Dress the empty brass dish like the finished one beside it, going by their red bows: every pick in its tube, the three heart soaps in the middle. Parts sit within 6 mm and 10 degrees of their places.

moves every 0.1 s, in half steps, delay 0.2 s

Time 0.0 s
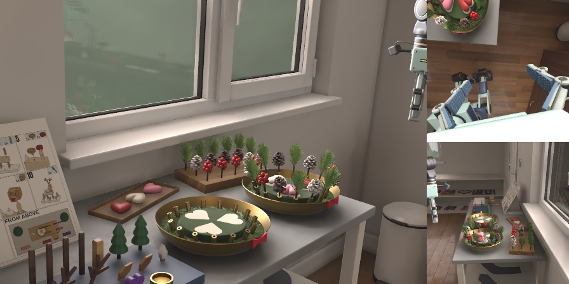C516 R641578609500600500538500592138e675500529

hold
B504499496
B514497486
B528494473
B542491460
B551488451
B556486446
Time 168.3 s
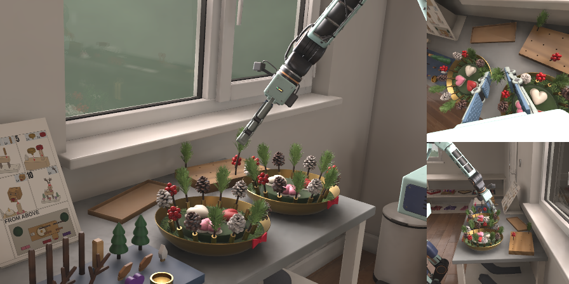C516 R529596599446584496513513598039e609474559

R531532406496494508500
R519550419494494506500
R505554452496496504500
R495548478
R494526494
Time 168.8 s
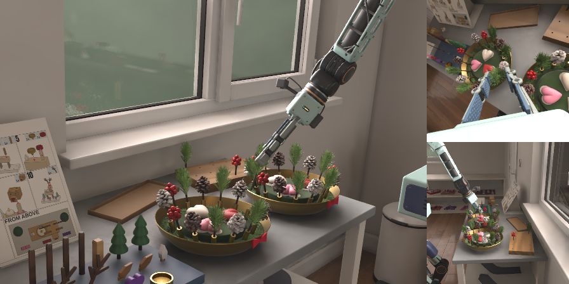C516 R539603573441580489507518598039e615470556

hold
hold
hold
hold
hold
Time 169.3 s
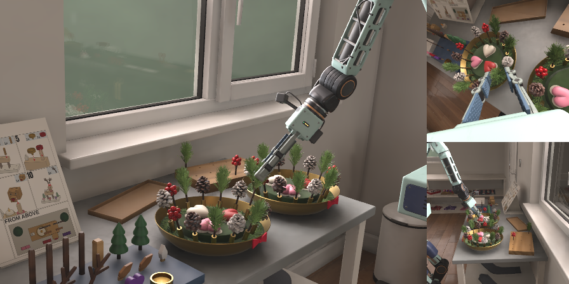C516 R538609570441580488506519598039e610474560

hold
R498506500
R498514502500500502500
R496514502
R498510500
R498508498
R498508498
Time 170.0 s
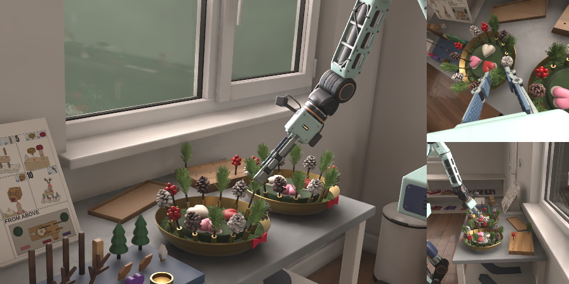C516 R538612570440579488505519598039e608475562

R498506498
hold
hold
R500498500
R502490500
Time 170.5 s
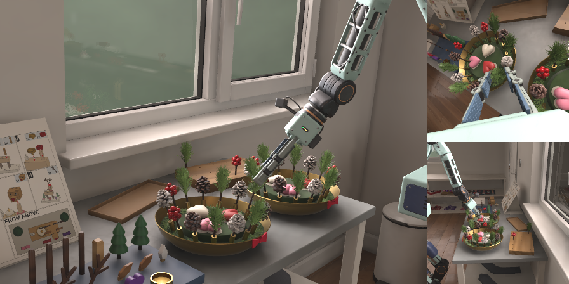C516 R538612570440579488505519598039e607476562

R504484502
R506486502
R502492502
hold
hold
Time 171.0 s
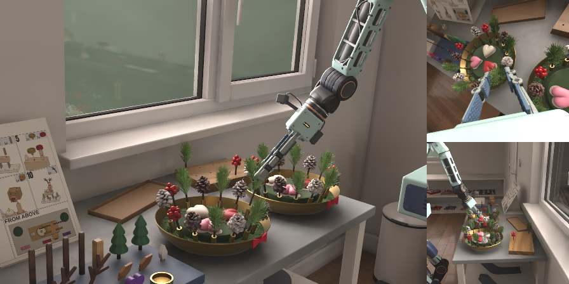C516 R538610570440579488505519598039e609474561

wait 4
R500506500
R500512500
R498510498
R498506498
hold
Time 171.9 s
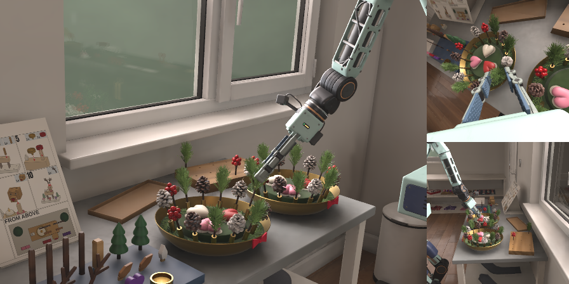C516 R538611571440579488505519598039e609475562

hold
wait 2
R498504500502500498500
R496508498
R496508498
R498506500
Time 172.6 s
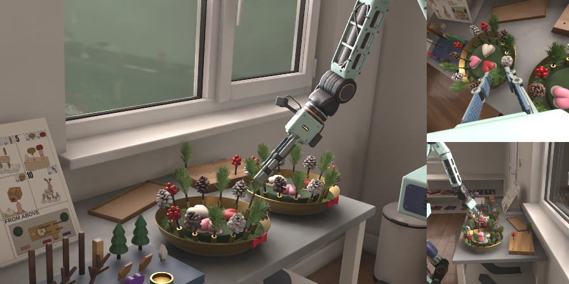C516 R538612570441580489506518598039e607475562

R500504500
hold
hold
hold
hold
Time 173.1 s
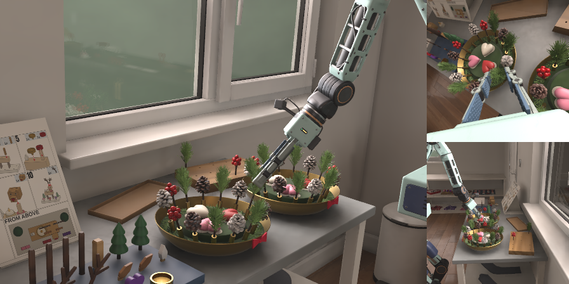C516 R537613570441580489506518598039e606476562

hold
hold
R502500502
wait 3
R498510500
R496520498
R494522498
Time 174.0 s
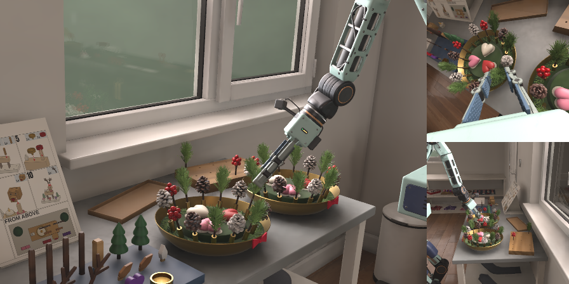C516 R537614570441580488505518598039e606476563

R494518498500500500511
R498512500
hold
hold
R500498498
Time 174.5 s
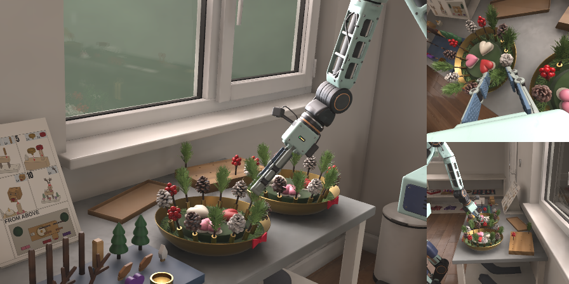C516 R536618570441580488505519598050e602479565

hold
hold
hold
R508482502
R518462507
R527436518502506498500
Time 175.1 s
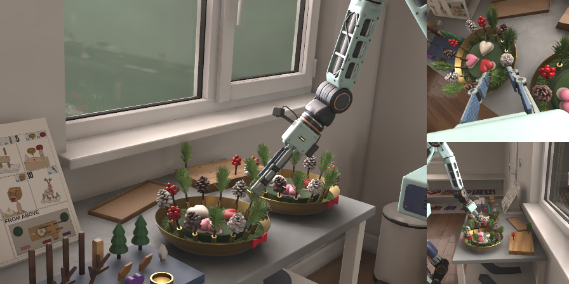C516 R537618569441580488505518598050e602479564

R526422530502512494500
R505432554502516492500
R477454579502516492500
R455480592500518492500
R445500589500520492500
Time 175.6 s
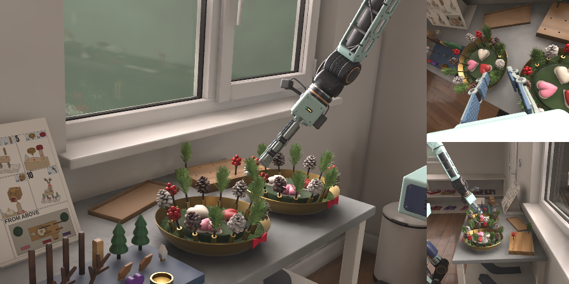C516 R539600581443582497517516597050e617469555

R441508587502520492500
R439510587504518492500
R439512587504518492500
R439512587504520492500
R439512587504520492500
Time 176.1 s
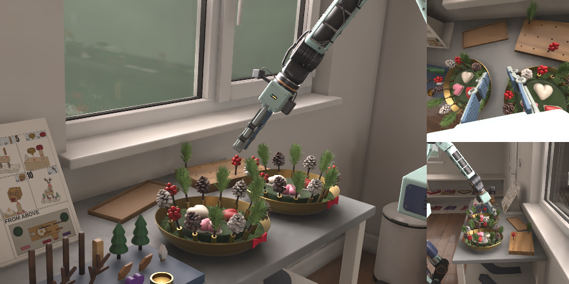C516 R523601606450586507534512593050e602477560

R439512585504520492500
R439514587504520494500
R439514587504520494500e429570510
R439512587502520494500e435578514
R439512587502520494500e431592512
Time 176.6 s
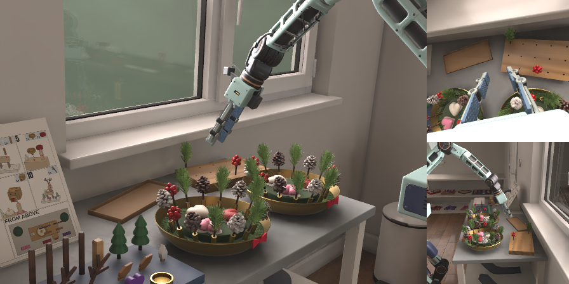C516 R508604627458589517550507587050e585489560

R441518585504520494500e435604516
R443524579504518494500e445614523
R459530556504514496500e461598522
R474532533504510498500
R489520513502506500500
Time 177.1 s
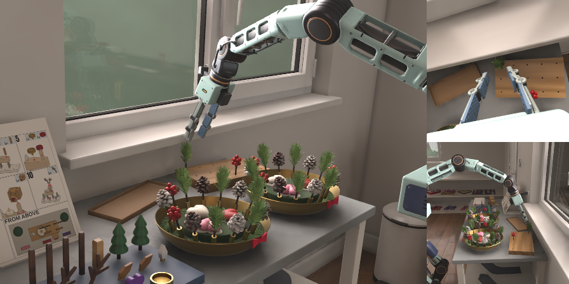C516 R492608650468591525564501577050e567516565

hold
hold
hold
hold
hold
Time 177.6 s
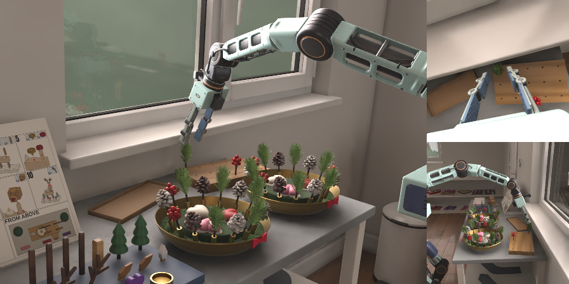C516 R490612652470591527567500574050e564526568

R494510504
R487522509
R487538511
R489546509
R494542508
R496532504
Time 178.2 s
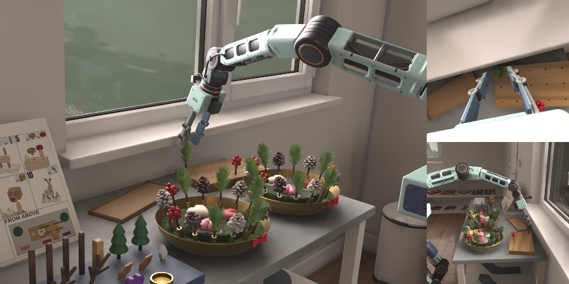C516 R488616654470591527567500575050e564531570

R498516502
R498504500
hold
R500500500500500500486
hold
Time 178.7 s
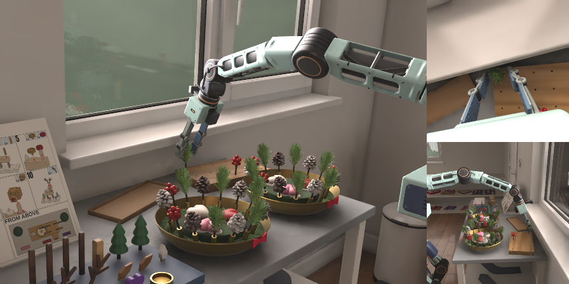C516 R487623655470591527567500575050e564537572

hold
hold
hold
R500500500500500500496
hold
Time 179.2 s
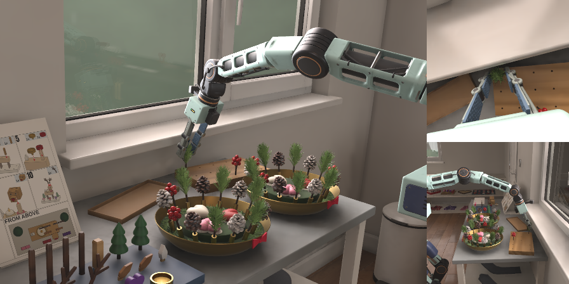C516 R487623655470591527567500575038e564537572

hold
R500482498
R502460498
R502428494502498502500
R507408488504498506500
